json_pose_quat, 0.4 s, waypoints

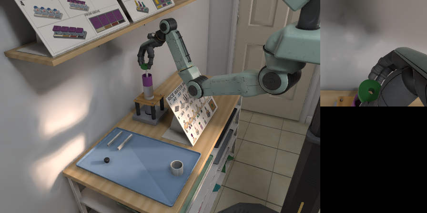R 785 -68 353, 7 25 -97, 96 -29 0, 51, tips 20 20 149, 31 89 150, 8 90 150, -13 51 67. Base. Camera -70 902 877, 53 -66 -53, -80 -59 -6
{"arm": {"position": [0.785, -0.068, 0.353], "rotation": [0.080, -0.797, -0.589, -0.105], "gripper": 0.051, "thumb": [0.020, 0.020, 0.149], "index": [0.031, 0.089, 0.150], "middle": [0.008, 0.090, 0.150], "ring": [-0.013, 0.051, 0.067]}, "base": [0.000, 0.000, 0.000]}

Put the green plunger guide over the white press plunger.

{"arm": {"position": [0.784, -0.067, 0.348], "rotation": [0.080, -0.795, -0.588, -0.122], "gripper": 0.036, "thumb": [0.021, 0.030, 0.148], "index": [0.030, 0.084, 0.149], "middle": [0.008, 0.085, 0.149], "ring": [-0.013, 0.051, 0.068]}}
